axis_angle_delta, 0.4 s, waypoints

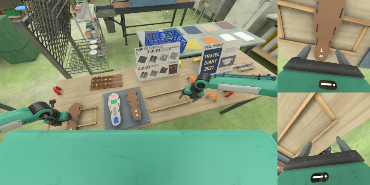R 460 -360 901, 0 0 -100, -29 -96 0, 87. L 298 481 870, 0 0 -100, 22 -98 0, 86. Base. Head 0 57. Camera 124 0 1508, 55 0 -84, 0 -100 0

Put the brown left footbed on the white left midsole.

right position: 0.1 0.1 0.0
left position: 0.1 0.2 -4.1
base: 0.0 0.0 0.0
